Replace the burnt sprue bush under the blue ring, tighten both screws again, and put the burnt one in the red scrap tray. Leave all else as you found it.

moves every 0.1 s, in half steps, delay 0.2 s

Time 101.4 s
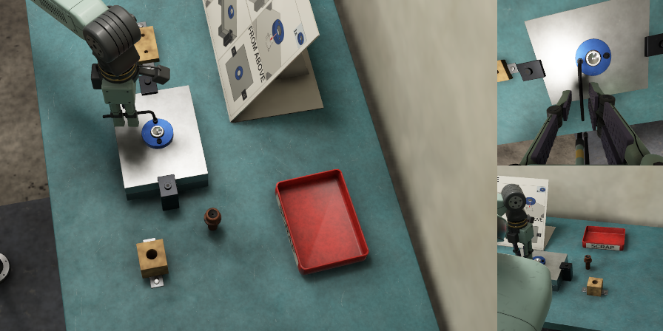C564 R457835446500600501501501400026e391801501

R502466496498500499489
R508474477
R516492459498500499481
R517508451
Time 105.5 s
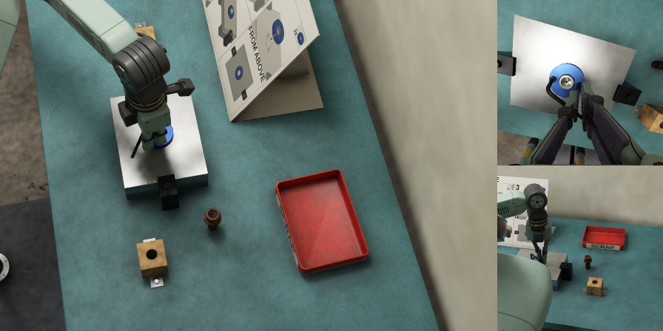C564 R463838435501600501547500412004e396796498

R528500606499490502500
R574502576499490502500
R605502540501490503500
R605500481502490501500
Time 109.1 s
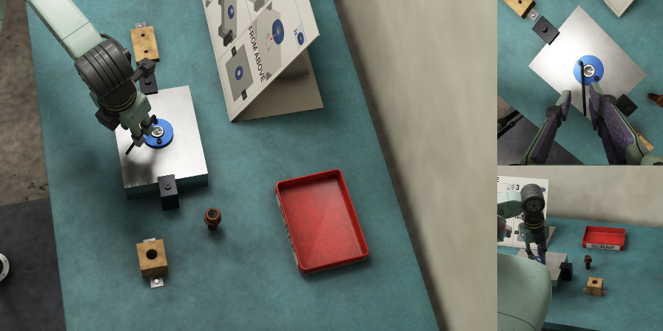C564 R461831435509599513582500442028e398789494

R506528496497486503494e510508502
R505528498497490501500
R503520499
hold
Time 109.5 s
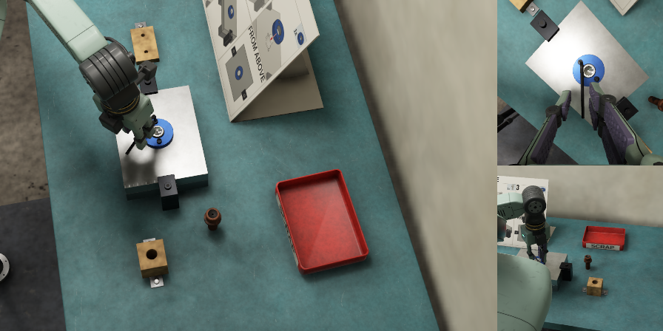C564 R462835434507599512585500448028e400790495

hold
R500502500
hold
R500500500500500500478
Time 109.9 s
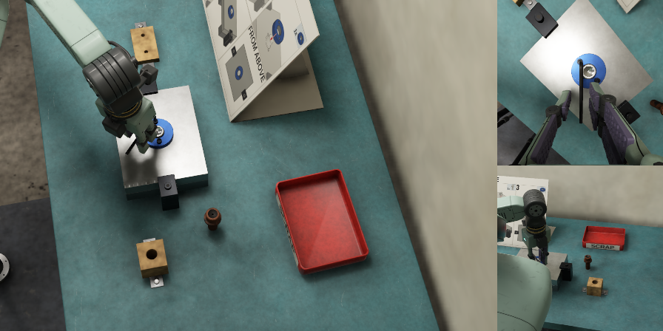C564 R462837434508599512586500448025e400791495

hold
hold
hold
hold
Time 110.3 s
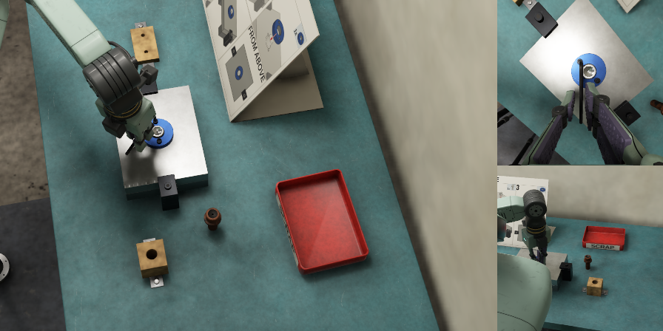C564 R462837434507599512586500448008e400791495

hold
hold
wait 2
R499498502494500504500
R500494504487502510500
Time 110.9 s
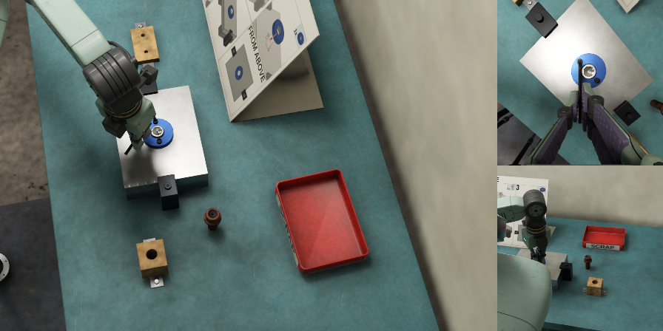C564 R462837434507599512585500448004e400791495

R496494509484514511500
R490496513487532510500
R483498519492558508500
R479500528498580505500e485536520
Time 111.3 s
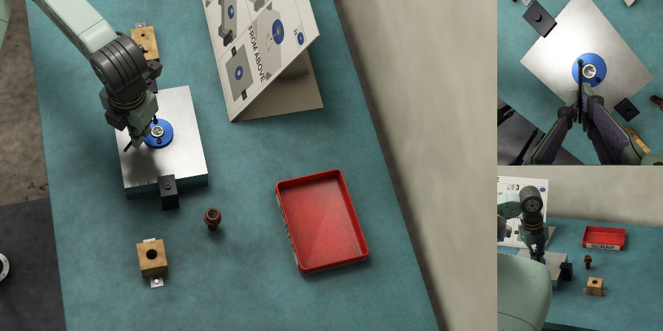C564 R461836436502600501579499438004e399797498

R481502533499590502500e467512511
R484502537500590500500e460500506
R492502538502590501500e464500506
R498502539502590501500e470498504
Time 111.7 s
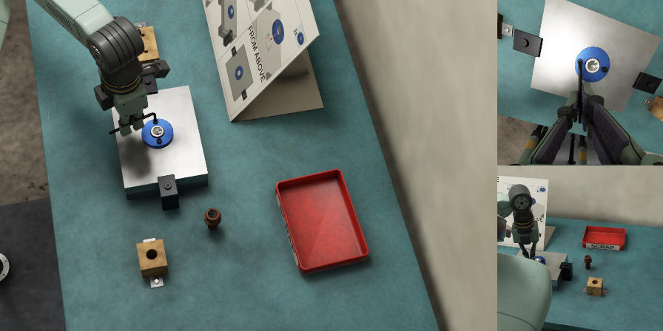C564 R457835443500600499526499404004e393802501

R505502537502588501500e475496502
R512502538503590499500e480492500
R518502534503590499500e493500501
R523500532503590499500e506504501
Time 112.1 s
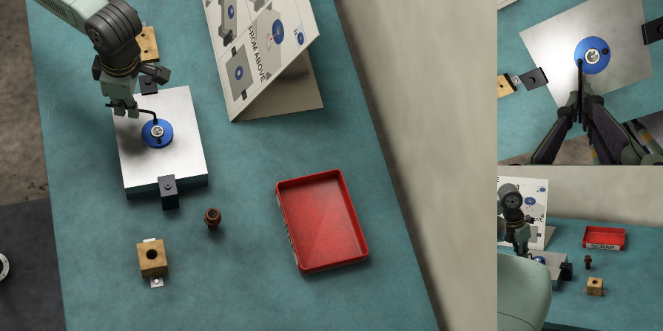C564 R458835451500600499459499409004e388802502

R529502528501592498500e510498498
R534502522501592498500e516498498
R537502516501590498500e521496496
R542502510501592498500e529504498
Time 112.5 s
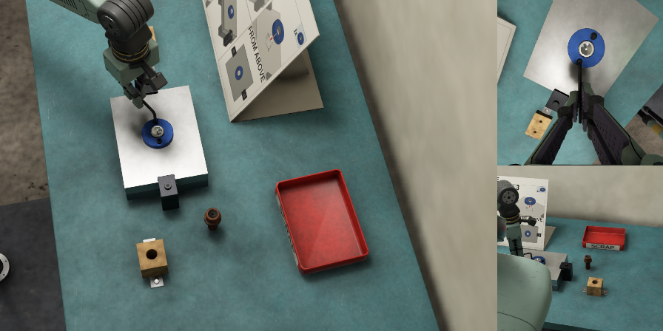C564 R463835457499600499411499454004e390802502

R542500503502596496500e533502495
R543502497500596496500e539508495
R542502490499592497500e536500492
R543502482499596497500e542500490
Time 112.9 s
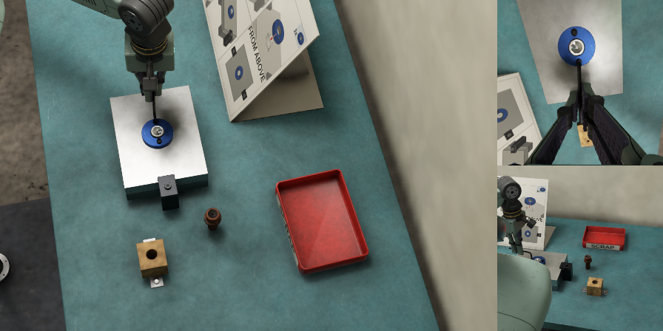C564 R470835459499600500401499511005e397802501

R540502474499596497500e546516494
R535502470497592497500e537502490
R526502470497572497500e524494491
R518502473497552497500e519504495
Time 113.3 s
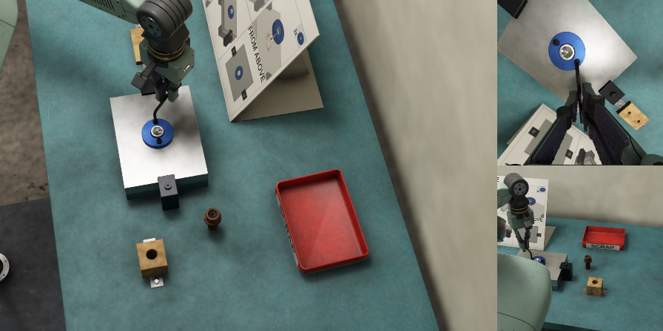C564 R477835456498600501429498571006e405801499

R513502480497530497500
hold
hold
R506502492496490498500
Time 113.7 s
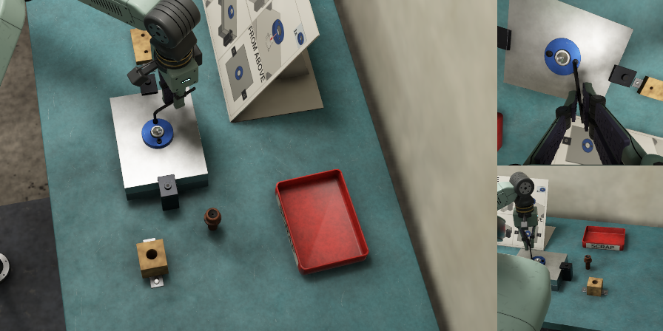C564 R479835454499600501452498588008e407801498

R501502498496472498500
R494500504499464497500
R490498507499466497500
R493494506498478499500
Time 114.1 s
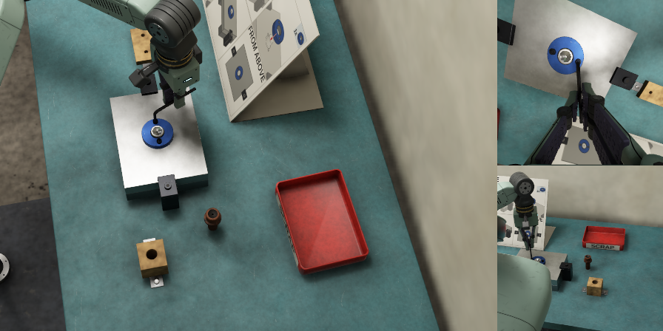C564 R479835454499600501440499580004e405800498

R497490501
R498486499
R503486497
R521486492499502502500
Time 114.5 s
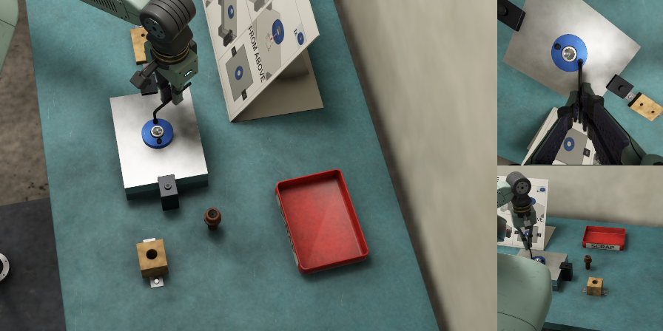C564 R478834455500600500430500571004e403798498

R545490483498508504500
R574494471498512504500
R596498461498516504500
R606500457498518504500
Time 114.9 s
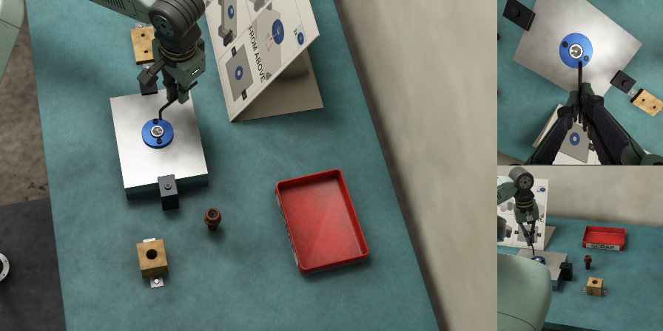C564 R485831452498600499432499574004e414797494

R608502458497518503500
R607504460497518503500
R606512464497518503500
R599530474496518505500
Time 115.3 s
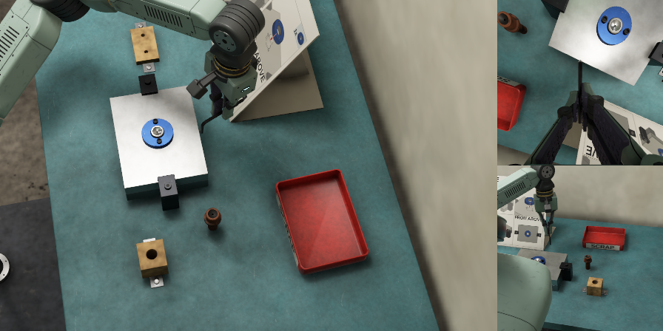C564 R508831444493600497443499582004e437799479

R591550488495516507500
R583566500495514507500
R571578507495512507500
R545578507498508505500
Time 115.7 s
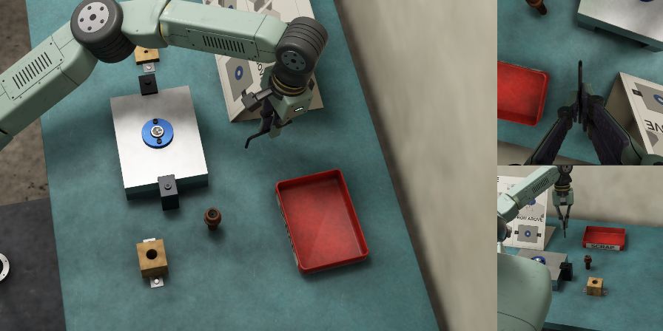C564 R531841439485599493455500589004e455806461

R524570504499504502500
R510540502501502498500
R501520503
R499508502
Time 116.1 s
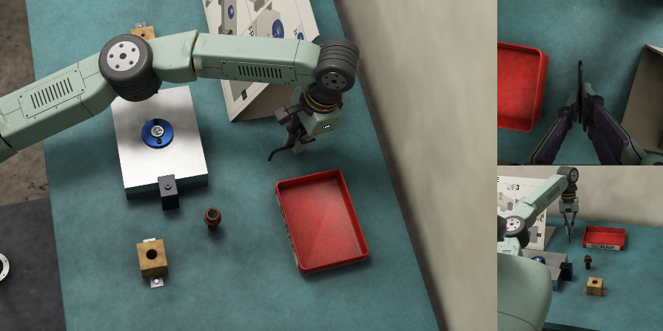C564 R537854440482598492459500591004e461813454

R500504500500500500510
R500502500500500500506
hold
R500500500
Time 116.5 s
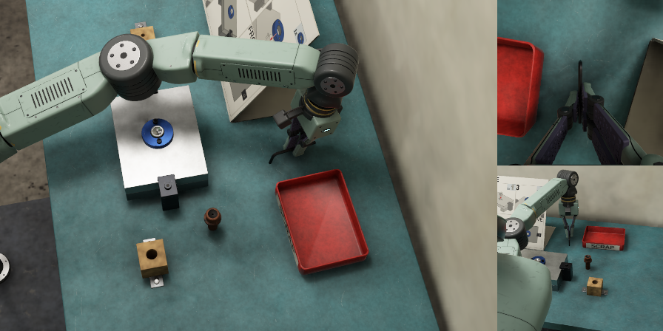C564 R537856440482598492459500591007e460814455

hold
R498500504
R495500511
R494500515
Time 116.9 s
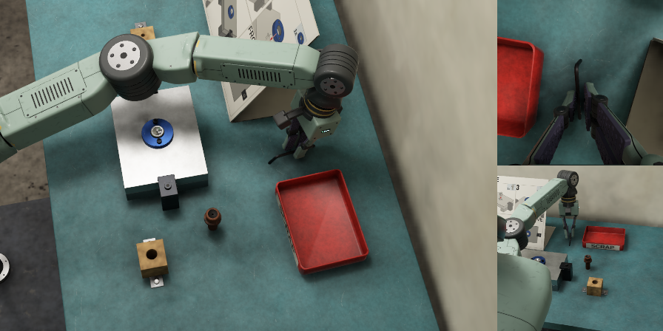C564 R537856440483598492459500591012e460814456

R494500515500500500512
R496498509
R498498504
hold
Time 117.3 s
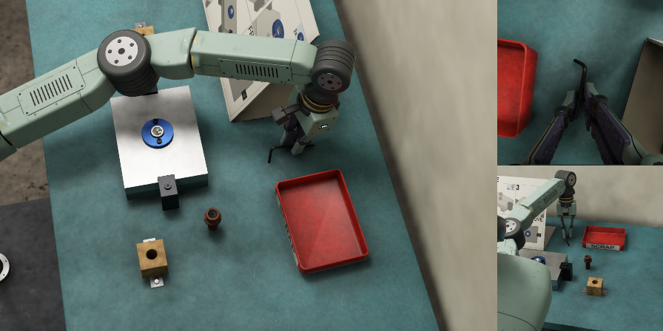C564 R536856443483598492459500591015e459814458

hold
hold
R500478500500500500504
R498454499501496498506
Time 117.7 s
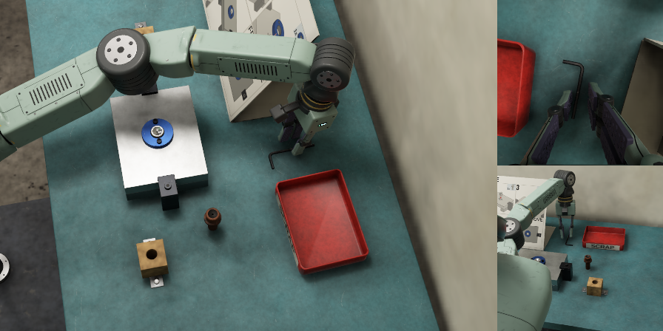C564 R536856443483598492459500591024e459814458

R486430487502478490500
R473416477503460484500
R466424474503448479500
R463444470501440478505e437456564
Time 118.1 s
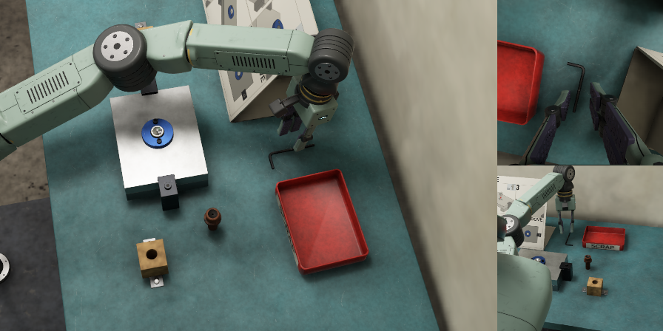C564 R534844441488599492449501586030e454806463

R455462463496426479500
R449474458491414476506
R445484456484408476500e430494565
R447492457479410478506e441506555
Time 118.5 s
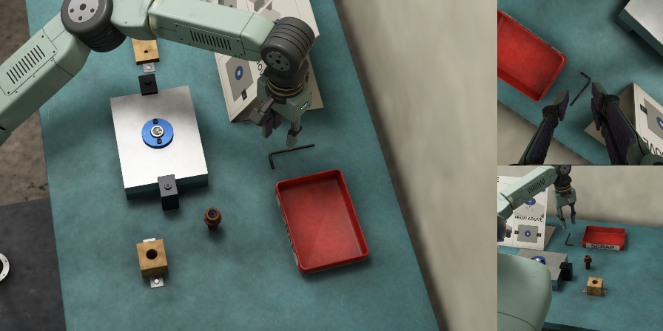C564 R525833434510599492415513550036e438797477

R451498459474414480500e452520549
R451496459469418480506e457522542
R452496459467422481500e467528536
R452498459465424480505e465518530
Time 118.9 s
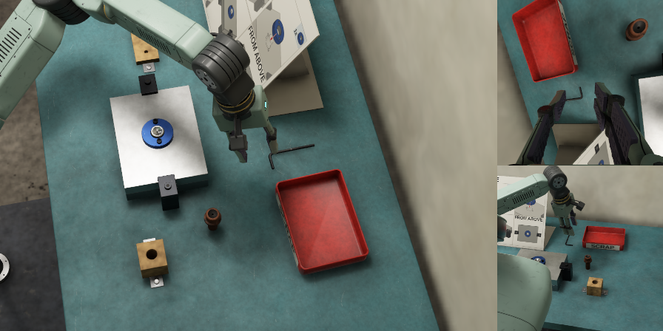C564 R514831424533594491406532484045e427800488

R447500457457422479500e458504525
R445500456452424481505
R443508455452430485500
R445518456455438489500
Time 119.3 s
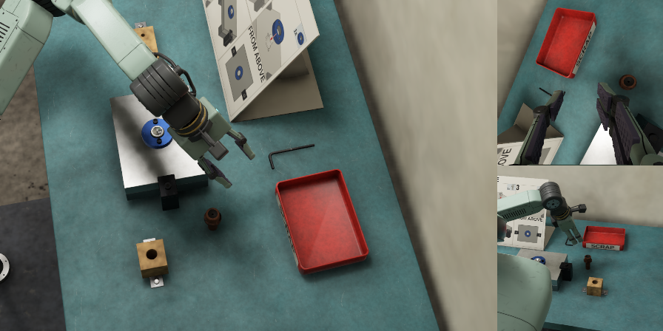C564 R501830414556582491444529422055e418801493

R451526459463454495500
R453534462471466500500
R465532471481478503500
R476522481488486501500
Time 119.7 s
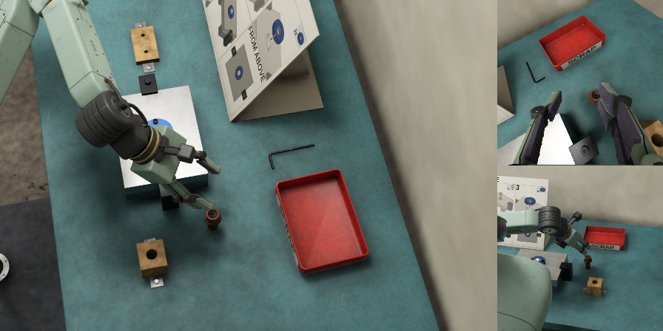C564 R491835406564577491476508403056e416799493

R485512489493492501500
hold
hold
hold
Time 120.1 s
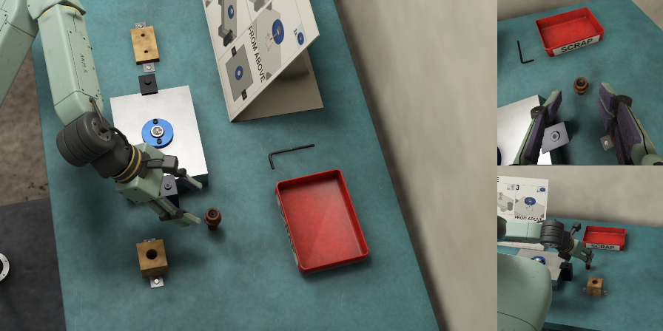C564 R486839402564576491486500401056e417799493

R507510499500500500497
R516520498500500500495
R524530495
R529536493500502500495
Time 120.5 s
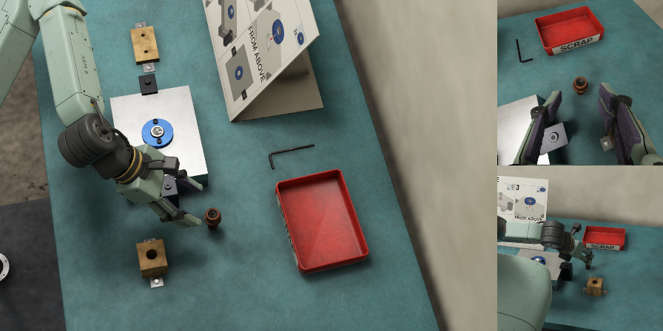C564 R488841402564576491486500401053e418799492

R531540494
R530536496
R521524496
R510512498
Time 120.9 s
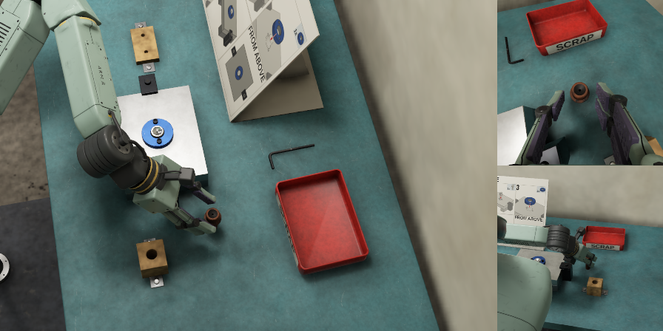C564 R495849401564577490485500401048e423802491

hold
hold
R500500500500500500473
hold
hold
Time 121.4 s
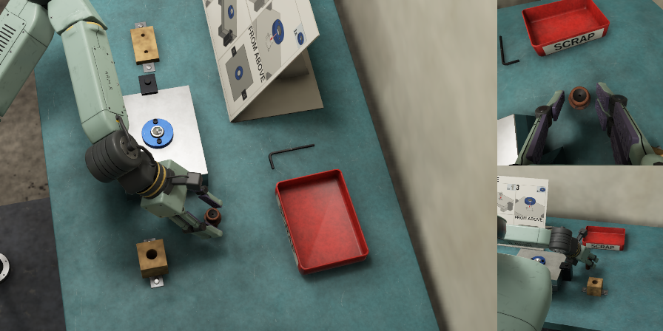C564 R496851400564576490485500401048e424803491

hold
hold
hold
hold
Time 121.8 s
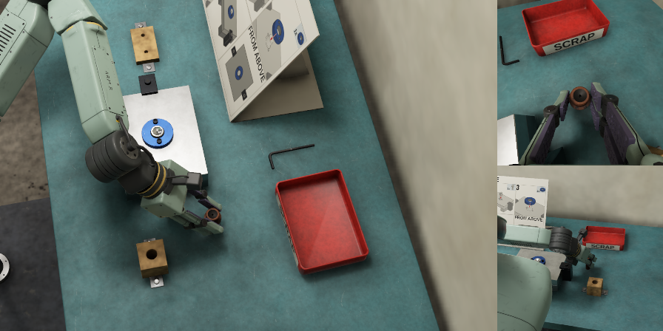C564 R496851400564576490485500401030e424803491

hold
R500484500
R500464500503502499500e499494497
R506440501514516498500e508504497
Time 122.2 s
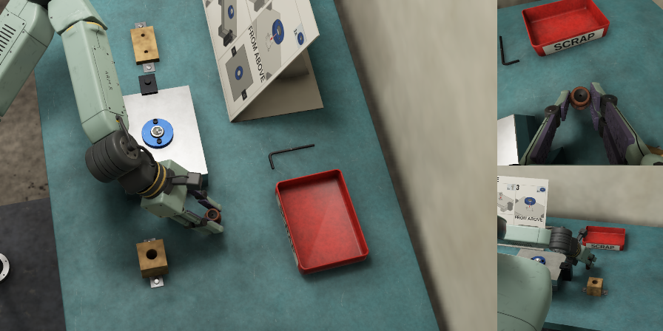C564 R496851400564577490485500401030e424802491

R511428500526530496500e511502494
R515428500533540495500
R517438501537544495500
R520450500540548494500e514494489
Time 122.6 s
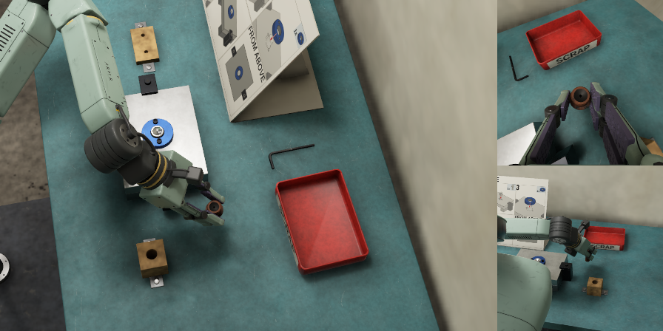C564 R497838401563577491470513406030e425801489

R524462500542550494500e529516489
R530474502544554493500
R534480502551562494500
R540484503557568495500
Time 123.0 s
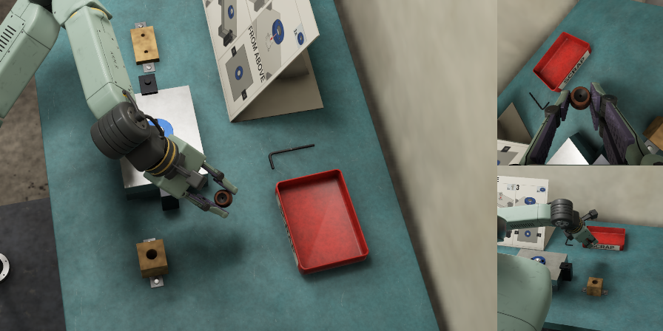C564 R502828401563577491440541432030e429801487

R546490500562574494500
R545496502558572493500
R540498503553566495500
R542500503554568496500e535528485
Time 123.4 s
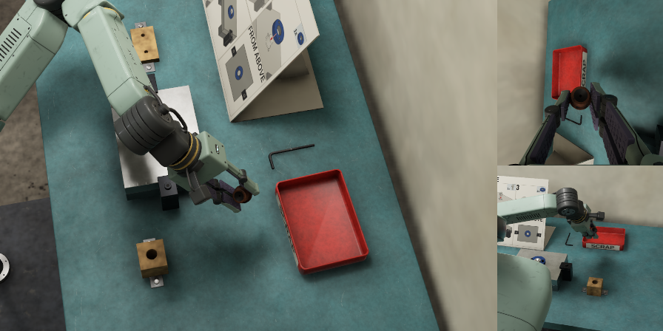C564 R512825401561579492421561493030e433799483

R543500501554570496500e539532482
R548506501557572495500e526510481
R548508501557574495500
R545514502552568497500
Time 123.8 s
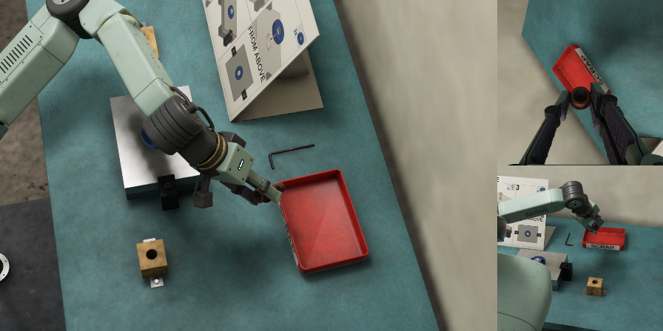C564 R523826402559580493441549564030e440803479

R542520503545560496500
R539526502537550495500
R534534502532542497500
R534544502528540497500
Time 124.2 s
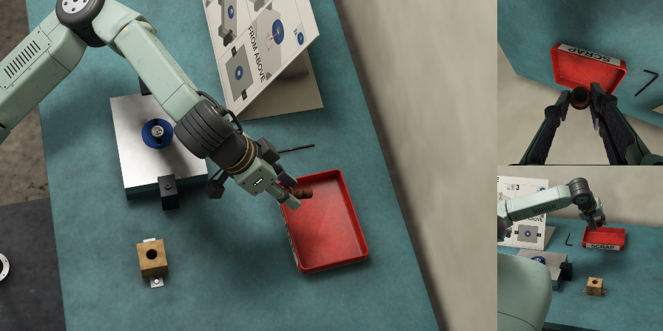C564 R532830402558581494480521596030e443803475

R536548503526538496500
R528540501519528497500
R517526501513516499500
R506510501507508499500
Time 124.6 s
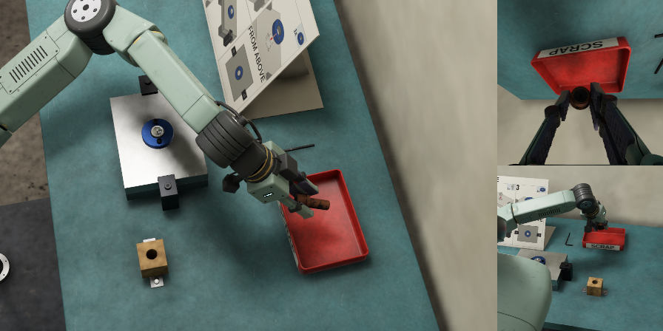C564 R539839403558581494504504600030e446807474

hold
hold
hold
hold
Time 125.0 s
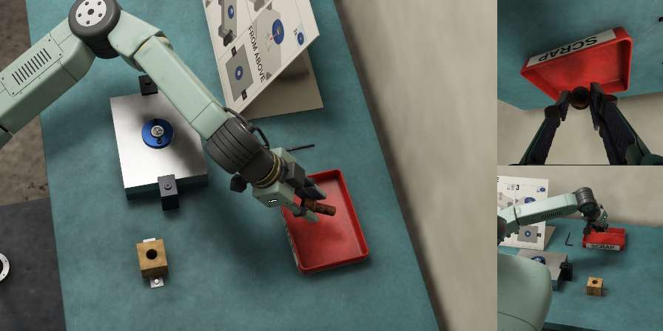C564 R541841403558581495510500600030e447807474

R506516501
R513536499
R520556500
R523560502
R517544501
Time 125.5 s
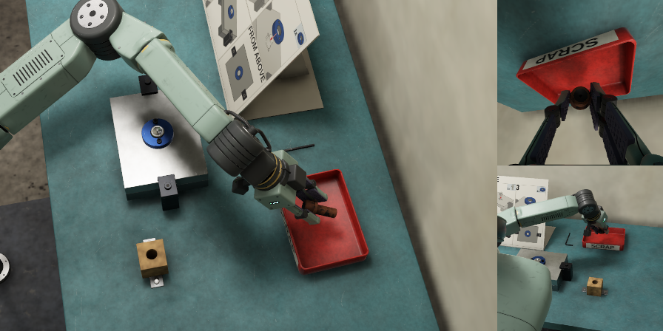C564 R543847403558581495510500600030e448811473

R506520501
R502504501
R502502501500500500518
hold
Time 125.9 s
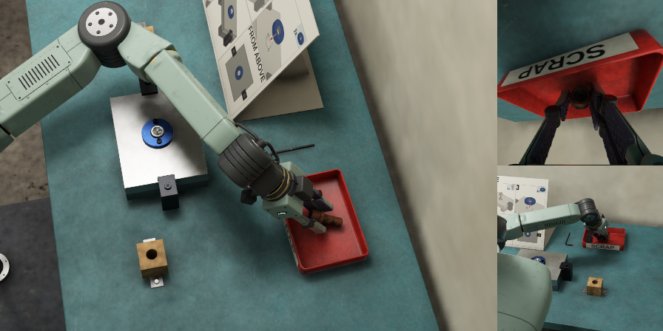C564 R546855403558581495510500600030e449814473

hold
hold
hold
hold
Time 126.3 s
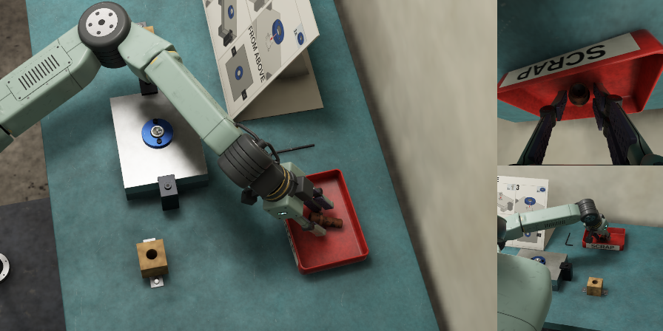C564 R546855403558581495510500600047e449814473

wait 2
R489480500500500500503
R478456501500500500510e487484510
R461432505
R446422504500500500509
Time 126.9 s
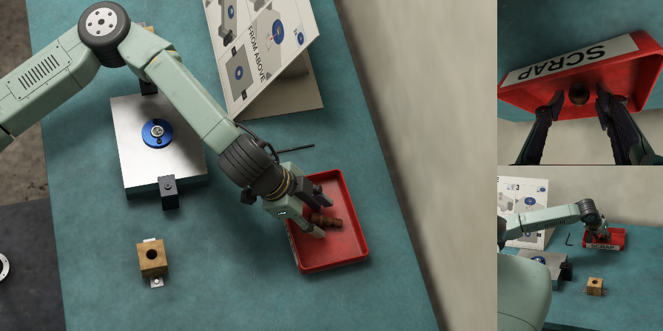C564 R544852403558581494510500600052e448812474

R431414507499498502500
R422414507500498504507
R427424507
R437436505501502503503e476482514
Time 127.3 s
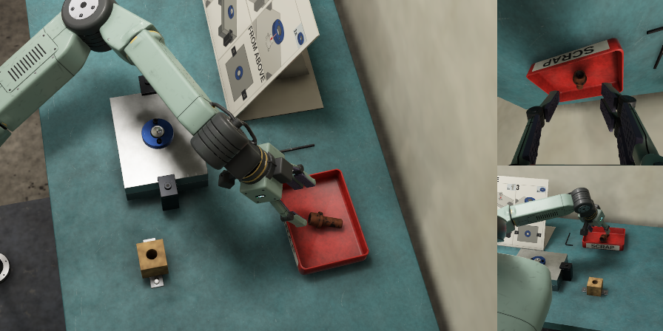C564 R529832404558581495509500600067e440802478

R455454504e490498509
R473474501
R488490501
R497496501
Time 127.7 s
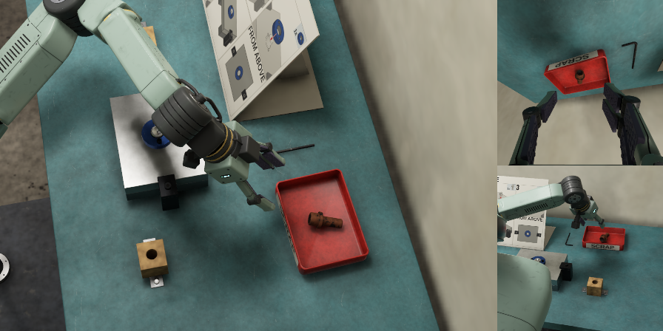C564 R519822405557582495510500600070e436800480

hold
hold
hold
hold
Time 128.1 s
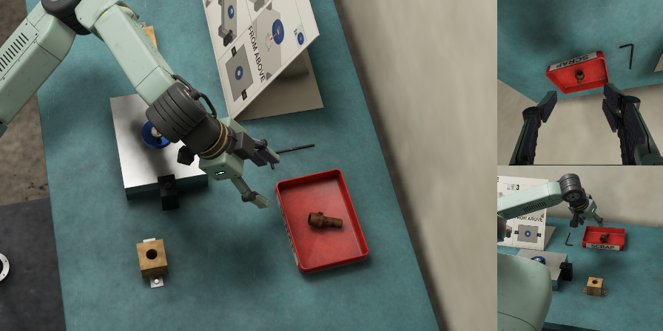C564 R518821405557582495510500600070e436799480

hold
hold
hold
hold
